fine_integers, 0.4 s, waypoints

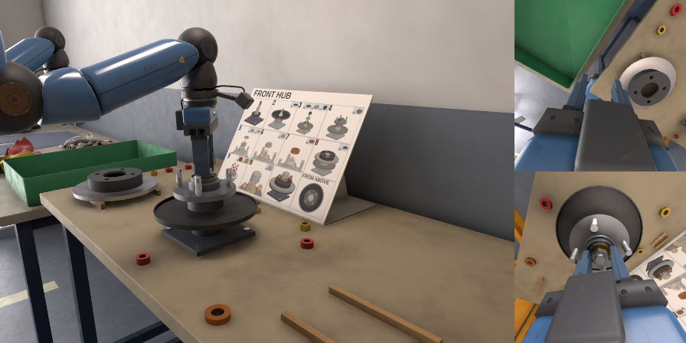R 529 -199 142, 1 1 -100, 69 72 1, 36. L 461 395 186, 14 7 -99, 42 -91 0, 46. Base. Camera 118 -850 341, 62 74 -26, 76 -65 -2
52935,-19890,14166,11660,29127,126,3609,46102,39514,18607,-30244,-6739,-2287,4574,0,0,0

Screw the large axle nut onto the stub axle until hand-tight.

52881,-19875,14223,11679,29149,124,9,46112,39509,18607,-30244,-6738,-2287,4574,6,-2,-1
